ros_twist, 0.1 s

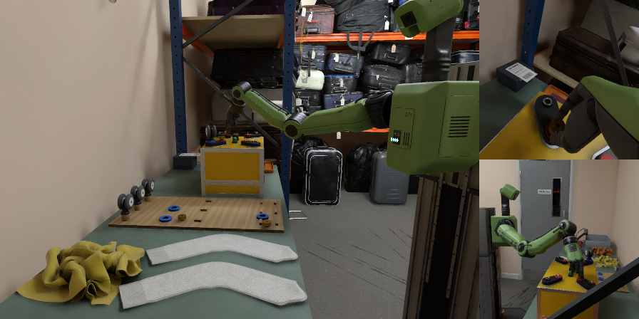R 525 -684 236, 24 -2 -97, -9 -100 0, 10, tips 12 30 124, 16 64 125, 7 45 63, -10 43 55. Base. Camera 704 723 391, -16 -97 -20, -99 17 0

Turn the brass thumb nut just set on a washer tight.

twist: {linear: {x: 0.000, y: 0.000, z: 0.000}, angular: {x: 0.00, y: 0.00, z: 0.00}}
gripper: {position: 0.000}
thumb: {thumb_x: -0.044, thumb_y: -0.126, thumb_z: 0.040}
index: {index_x: -0.015, index_y: 0.106, index_z: 0.036}
middle: {middle_x: 0.000, middle_y: 0.000, middle_z: 0.000}
ring: {ring_x: 0.000, ring_y: 0.000, ring_z: 0.000}
cmd_vel: {linear: {x: 0.000, y: 0.000}, angular: {z: 0.00}}
